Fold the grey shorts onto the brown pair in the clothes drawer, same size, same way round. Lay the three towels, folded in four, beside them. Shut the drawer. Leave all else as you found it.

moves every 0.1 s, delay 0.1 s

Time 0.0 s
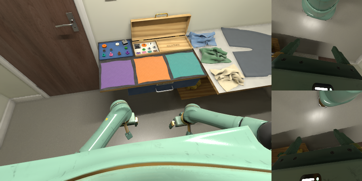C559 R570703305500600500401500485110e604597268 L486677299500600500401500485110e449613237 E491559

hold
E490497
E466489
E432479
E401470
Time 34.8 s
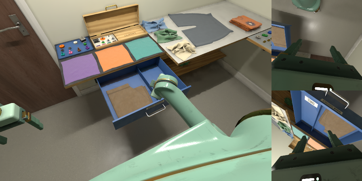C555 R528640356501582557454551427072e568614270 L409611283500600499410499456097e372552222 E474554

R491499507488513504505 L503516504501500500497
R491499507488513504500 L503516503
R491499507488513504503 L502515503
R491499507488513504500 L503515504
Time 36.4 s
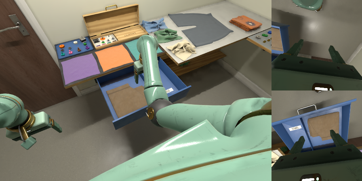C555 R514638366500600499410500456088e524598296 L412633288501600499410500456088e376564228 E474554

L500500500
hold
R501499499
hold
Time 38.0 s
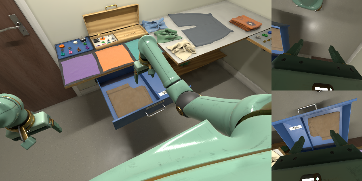C555 R514638366500600500410501456088e553599308 L412633288501600499410500456088e376564228 E474554

Re534481521
R500499499e531477521
Re527474521
Re523471521
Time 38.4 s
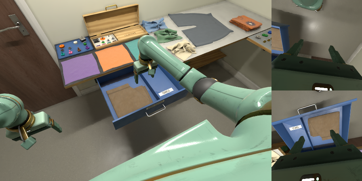C555 R514638366501600500410501456088e566589317 L412633288501600499410500456088e376564228 E474554

Re519470520
Re516470519
Re512469517
Re508469516
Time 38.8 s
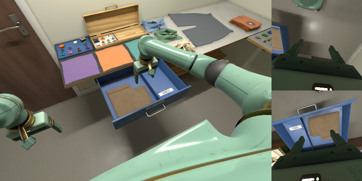C555 R514638366500600500410500456088e573577325 L412633288501600499410500456088e376564228 E474554

R501499500e505469515
Re503472513
hold
hold
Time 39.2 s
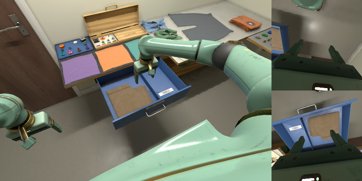C555 R514638366500600500410500456088e575566329 L412633288501600499410500456088e376564228 E474554

hold
B500499500
B500496500
B500492500
B500488500
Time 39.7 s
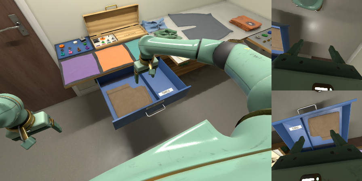C555 R514638366500600500410500456088e575566330 L413633288501600499410500456088e377564228 E474554

B500484499
B500479499
B500475500
B500472500
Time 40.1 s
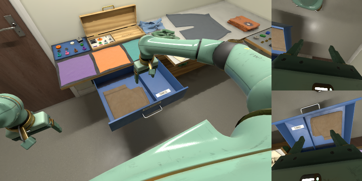C555 R514638366500600500410500456088e575566329 L413633288501600499410500456088e377564228 E474554

B500468500
B500464500
B500460499
B500458499
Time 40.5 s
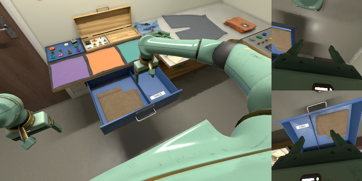C555 R514638366500600500410500456088e577566330 L413633288501600499410500456088e379564229 E474554

B500455499
B499451499
B500449500
B500447500
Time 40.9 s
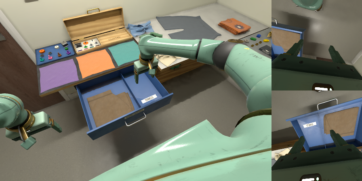C555 R514638366500600500410500456088e575566330 L413633289501600499410500456088e377564228 E474554

B500446499
B500443499
B500442499
B500441499
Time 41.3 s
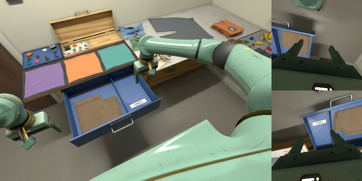C555 R514638366500600500410500456088e578566331 L413633288501600499410500456088e379564229 E474554

B500440499
B500440499
B500439499
B500439499
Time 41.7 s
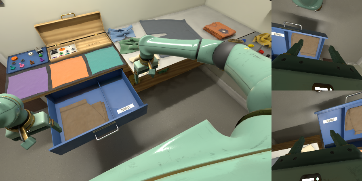C555 R514638366500600500410500456088e578566331 L413633288501600499410500456088e380564229 E474554

B500440499
B500440500
B500441500
B500442499
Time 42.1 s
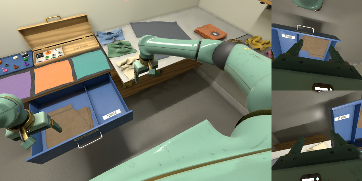C555 R514638366500600500410500456088e578566331 L412633288501600499410500456088e379564229 E474554

B500445499
B500446499
B500448499
B500450499
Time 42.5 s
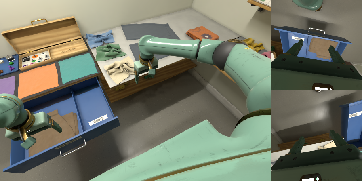C555 R514638366500600500410500456088e577566331 L412633288501600499410500456088e379564229 E474554

B500453500
B500456500
B500460499
B500462499
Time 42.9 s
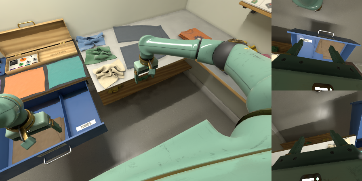C555 R514638366500600500410500456088e576566330 L412633288500600499410500456088e378564228 E474554

B500467500
B500470500
B500473499
B500478499
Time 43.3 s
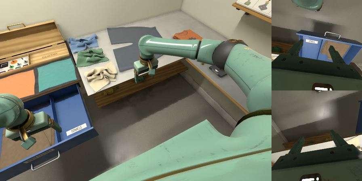C555 R514638366500600500410500456088e576566330 L412633288501600499410500456088e377564228 E474554

B500482500
B500486500
B500490500
B500494500
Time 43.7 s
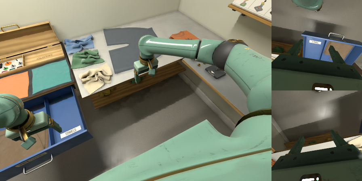C555 R514638366500600500410500456088e575566329 L412633288500600499410500456088e377564228 E474554

hold
B502497500
B505492500
B508487500
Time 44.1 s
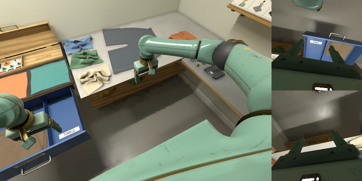C555 R514638366500600500410500456088e576566331 L413633289501600500410500456088e377564229 E474554

B510483500
B513479500
B516474500
B519470501
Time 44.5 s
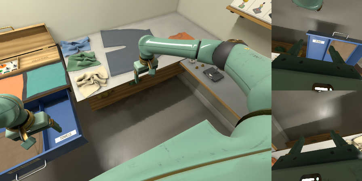C555 R514638366500600500410500456088e576566331 L412633289501600500410500456088e378564230 E474554

B521466501
B522463500
B524460500
B526458500
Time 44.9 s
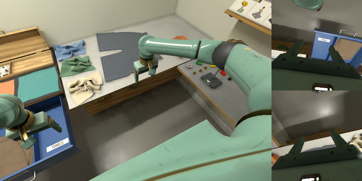C555 R514638366500600500410500456088e576566332 L412633288501600499410500456088e378564230 E474554

B527456501
B528455501
R501500500 B528454500
B529453500
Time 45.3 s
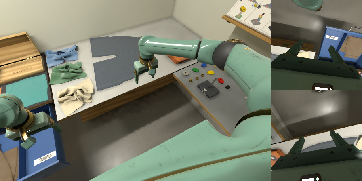C555 R514638366500600500410500456088e576566332 L412633288501600499410500456088e378564230 E474554

B529453501
B528454500
B527455500
B527456501
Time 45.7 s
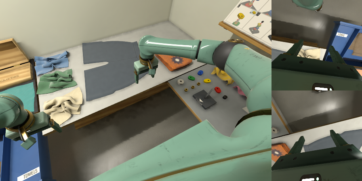C555 R514638366500600500410500456088e576566332 L412633288501600499410500456088e378564230 E474554

B526458501
B524460500
B522463500
B520467500
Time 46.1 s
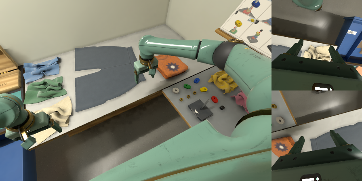C555 R514638365500600500410500456088e574566329 L412633288501600499410500456088e376564227 E474554

B518471500
B516475500
B514479500
B510483500
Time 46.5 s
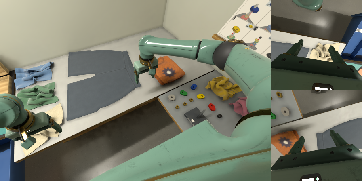C555 R514638366500600500410500456088e575566330 L412633288501600499410500456088e377564228 E474554

B507488500
B505492500
hold
hold
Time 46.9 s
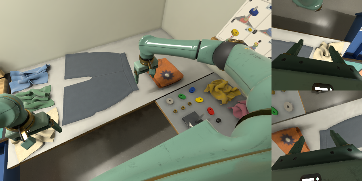C555 R514638366500600500410500456088e574566329 L412633288500600499410500456088e376564227 E474554

hold
hold
hold
hold
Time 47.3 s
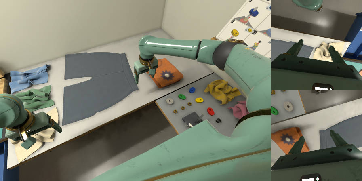C555 R514638366500600500410500456088e575566329 L412633288501600499410500456088e376564228 E474554

hold
hold
E510494
E534479
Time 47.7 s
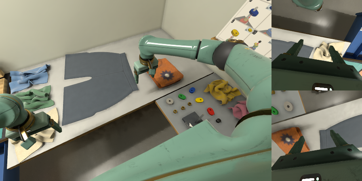C555 R514638366500600500410500456088e575566329 L413633289501600499410500457088e376564228 E474554

E561462
E577452
E571456
E547471
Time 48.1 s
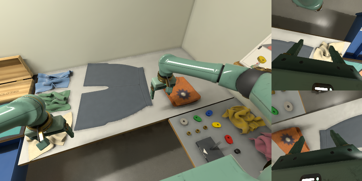C546 R546641357500600500402500480088e596569307 L429636307500600499402500480088e379567257 E489546

hold
hold
hold
hold
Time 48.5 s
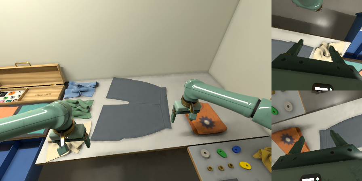C542 R561642350500600500400500491088e605571294 L439638314500600499400500492088e383568270 E495541

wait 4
Re501502500 L500499500e499501500
R500499500e502503501 Le498503501
Re503504501 Le498504501
Re504505501 Le497505501
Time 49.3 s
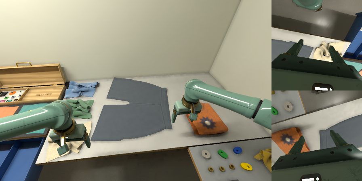C542 R561641349500600500400500491088e606570294 L439636314500600499400500492088e383568270 E495541

R500498499e504506501 Le497506502
Re505507502 L500499499e497506502
Re505507502 Le497507503
Re505509503 Le496509503
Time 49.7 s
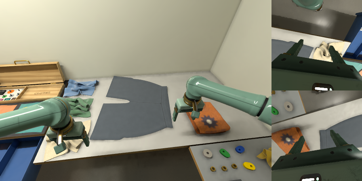C542 R562635348500600500400500491088e608568293 L439630313500600499400500492088e382565270 E495541

Re505510503 L500499500e496509503
R500499500e505511503 Le496509504
Re505511503 Le496509504
Re505511503 L500499500e497510504
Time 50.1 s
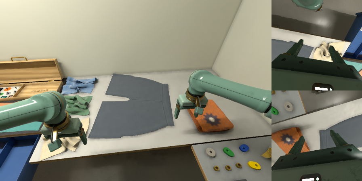C542 R562627346500600500400500491088e610564293 L439622311500600500400500492088e380561269 E495541

Re505510503 Le497510504
Re504510504 Le497509504
Re504510504 Le497509504
Re504510504 Le497509505
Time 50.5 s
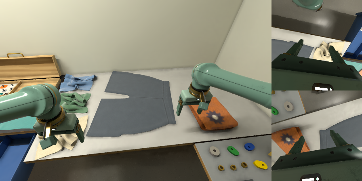C542 R562618344500600500400500491088e613560292 L439613308500600500400500492088e379557269 E495541

Re504511504 Le497509505
Re504511504 Le497510505
Re504510504 Le497509505
Re504510504 Le498509505
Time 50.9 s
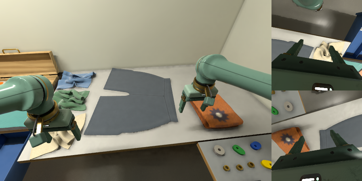C542 R562609341500600500400500491088e615555290 L440604305500600500400500492088e378552268 E495541

R500500499e503510504 Le498509505
Re503510504 L500500500e498508505
Re503510505 Le498509505
R500500500e503510505 Le498509506
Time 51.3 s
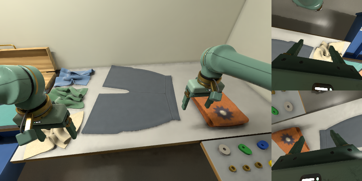C542 R562600337500600500400500491088e616551289 L440596302500600500400500492088e377547267 E495541

Re502509505 L500500500e499508505
Re501507503 Le499506504
R500500499e501505502 Le499504503
R500501499e501504502 L500501499
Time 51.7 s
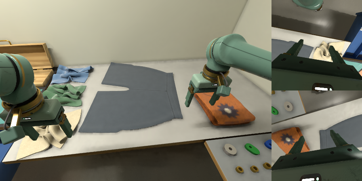C542 R563593335500600500400500491088e617547287 L440589299500600500400500492088e377543265 E495541

hold
hold
hold
hold
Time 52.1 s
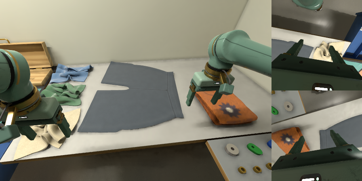C542 R563592334500600500400500491088e618546287 L440587298500600499400500492088e377541265 E495541

hold
hold
hold
hold
B502500499
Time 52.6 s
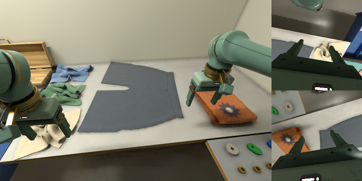C542 R563592334500600500400500491088e618546287 L440587298500600499400500492088e377541265 E495541

B504500498
B506500497
B509500495
B511501494
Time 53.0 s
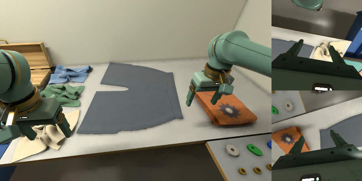C542 R563592334500600500400500491088e618546287 L440587298500600499400500492088e377541265 E495541

B513501494
B515501493
B516501491
B518501490
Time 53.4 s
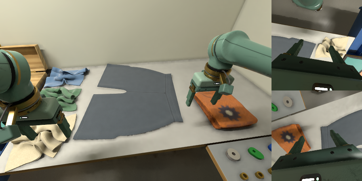C542 R563592334500600500400500491088e618546287 L440587298500600499400500492088e377541265 E495541

B520501490
B521501489
B523501488
B524501488
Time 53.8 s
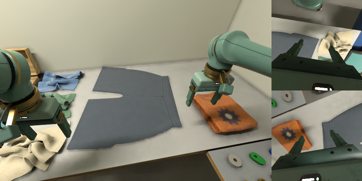C542 R563592334500600500400500491088e618546287 L440587298500600499400500492088e377541265 E495541

B525501487
B526501487
B526501487
B526501486
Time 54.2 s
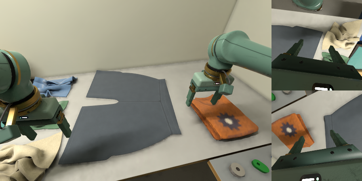C542 R563592334500600500400500491088e618546287 L440587298500600499400500492088e377541265 E495541

B527501486
B527501486
B527501487
B526501487
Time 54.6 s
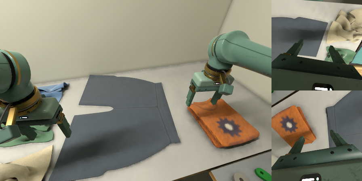C542 R563592334500600500400500491088e618546287 L440587298500600499400500492088e377541265 E495541

B526501487
B525502487
B524502487
B523501488
